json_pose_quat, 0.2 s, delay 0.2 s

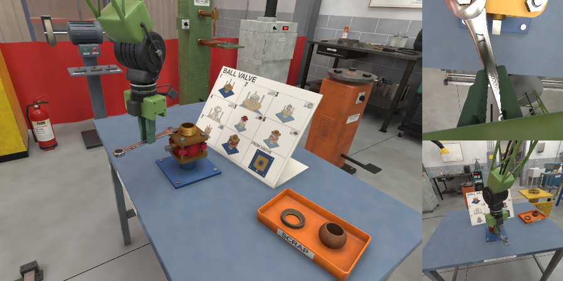R 718 55 129, -1 0 -100, -12 -99 1, 17. Base. Camera 290 -390 466, 76 44 -48, 52 -85 5
{"arm": {"position": [0.718, 0.055, 0.129], "rotation": [0.002, 0.998, -0.060, -0.003], "gripper": 0.017}, "base": [0.000, 0.000, 0.000]}

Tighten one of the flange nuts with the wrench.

{"arm": {"position": [0.725, 0.080, 0.129], "rotation": [-0.001, 0.981, -0.196, -0.001], "gripper": 0.000}}
